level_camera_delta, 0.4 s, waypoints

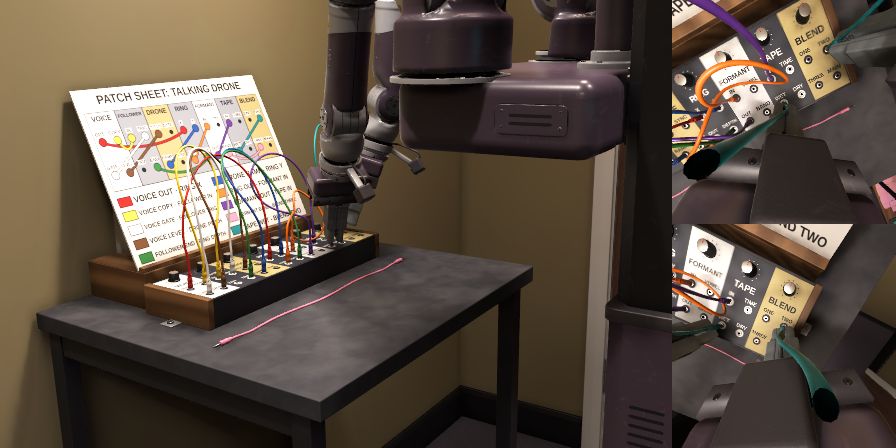R 16 335 1424, -33 94 1, 2 0 100, 6. L -14 336 1315, -11 93 35, 96 0 28, 6. Base. Camera 409, -1 24 97, 100 3 0

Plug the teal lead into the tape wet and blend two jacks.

R502512500500500498495 L501513498497500499494 B500500500
